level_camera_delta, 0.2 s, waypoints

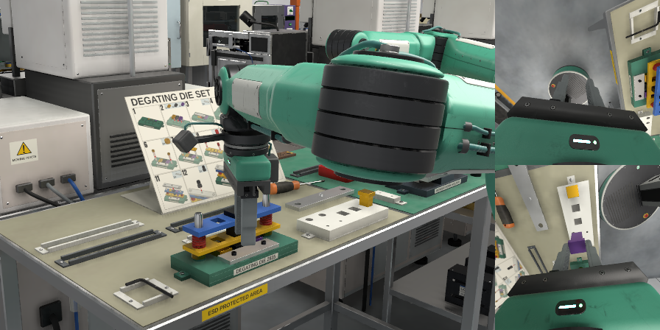R 216 324 1376, 0 100 0, 70 0 -72, 31. L 0 342 870, 0 100 0, -20 0 98, 35. Base. Camera 522, 0 27 96, 100 -1 0

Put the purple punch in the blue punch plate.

R459488464500500500469 L500500500500500500500 B500500500
